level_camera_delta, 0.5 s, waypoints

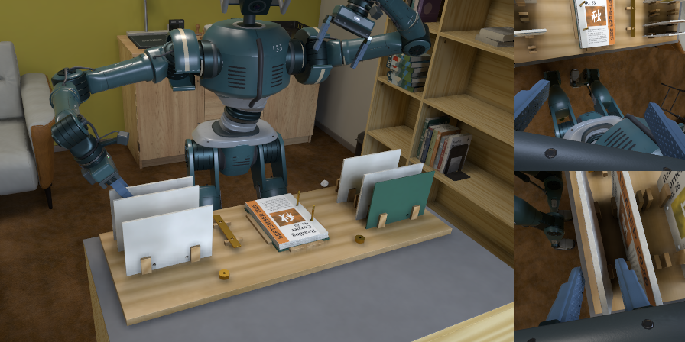R -281 631 1010, 47 85 23, 43 0 -90, 36. L 239 341 1311, -36 90 -24, -92 -38 -9, 110. Base. Camera 1609, 3 48 88, 100 -6 0

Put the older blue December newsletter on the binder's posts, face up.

R500500500500500500464 L500501500 B499499500
